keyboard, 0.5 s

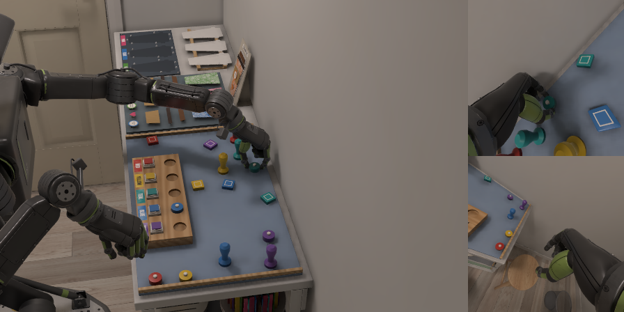R -209 1017 953, 1 100 0, 100 -1 4, 27, tips 15 18 125, 15 76 126, 7 44 74, -10 40 66, -22 39 60. L 76 1218 1491, 1 100 0, -100 1 9, 16, tips 15 -24 125, 15 -66 126, 6 -44 73, -10 -40 65, -21 -40 59. Base. Camera 2046, 1 62 78, 100 -1 0

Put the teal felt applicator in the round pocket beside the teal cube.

R> x1 L> a9 r40 s5 x15 thumb 1 -6 -1 index 1 4 -1 middle 0 0 -4 ring 0 0 -4 little 0 0 -3
